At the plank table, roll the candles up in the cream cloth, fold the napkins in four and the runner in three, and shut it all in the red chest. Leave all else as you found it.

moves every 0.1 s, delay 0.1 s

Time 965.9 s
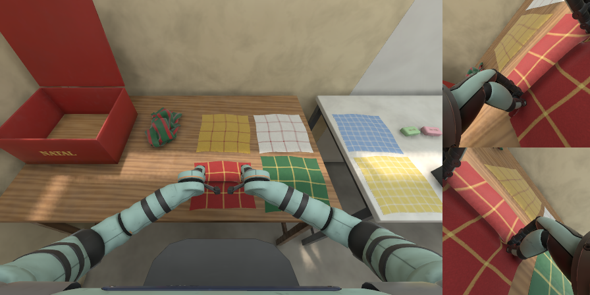C553 R524664333500600500499500600000t513530604i518540605m503538603e586613268 L482664332500600500501500400000t513471605i518460605m504461605e421616265 E500551

hold
R501502500t503527487m502493496
Ri497482490 Lt503472487m501509495
Rt503528487 Lt503471487i497518491
hold
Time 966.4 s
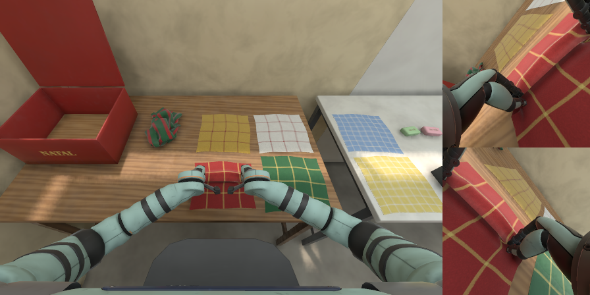C553 R524664333500600500499500600000t513530604i518540605m503537604e586613268 L482664332500600500501500400000t513471605i518460605m504461605e421616265 E500551

Lm501509495
L499504499t503470486m501510494
hold
Li497518490
L499503499
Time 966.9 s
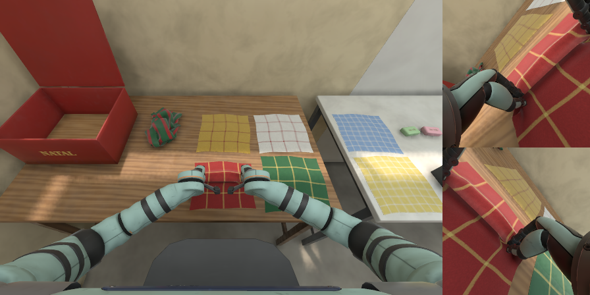C553 R524664333500600500499500600000t513530604i518540605m503537604e586613268 L482664332500600500501500400000t513472605i518461605m503462605e421616265 E500551

hold
Lm501509495
hold
hold
L500504499
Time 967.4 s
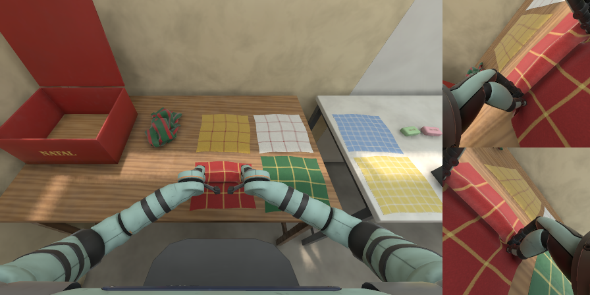C553 R524664333500600500499500600000t513530604i518540605m503537604e586613268 L482664332500600500501500400000t513471605i518460605m504463605e421616265 E500551

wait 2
R501500500 L499501500
R501497499 L499498500
R500494499 L500495499
R500493500m502493497 L500493499
R500493500 L500492499
R501492499 L500491499
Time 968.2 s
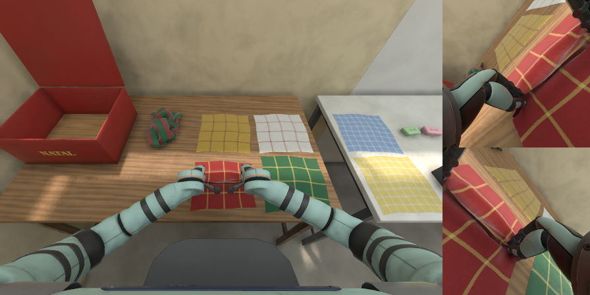C554 R524662332500600500499500600000t512531604i518539604m503537604e586613267 L482662332500600500501500400000t513471605i518460605m504463605e421616264 E500551

R500491499 L500491499
R500492499m502493496 L500493499
L500495499
hold
hold
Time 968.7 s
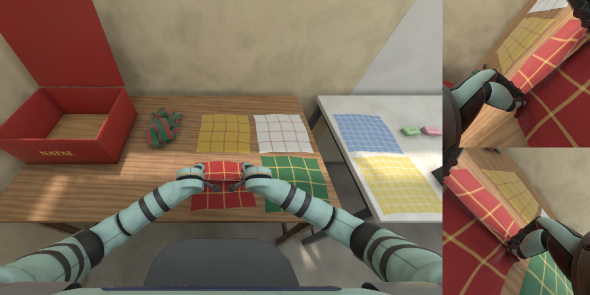C554 R524659332500600500499500600000t512531604i518539604m503537604e586613267 L482659332500600500501500400000t513471605i518460605m504463605e421617264 E500551

hold
hold
hold
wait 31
R500492497 L500492497
R500485494 L500485494
